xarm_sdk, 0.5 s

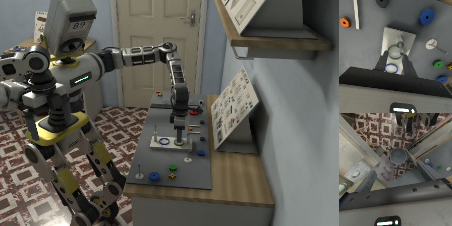R 278 -292 1080, 0 0 -100, 0 100 0, 110. L 467 196 818, 0 0 -100, 41 -91 0, 39. Base. Camera 922 -746 1539, -41 76 -50, 87 49 2
right.set_servo_cartesian([277.7, -292.3, 1079.7, -180.0, 0.0, 179.9])
right.set_gripper_position(850)
left.set_servo_cartesian([466.5, 196.4, 818.0, -180.0, 0.0, 24.0])
left.set_gripper_position(299)
base.move(0.0, 0.0, 0.0)

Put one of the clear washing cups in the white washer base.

left.set_servo_cartesian([466.5, 196.4, 818.5, -180.0, 0.0, 24.0])
left.set_gripper_position(415)
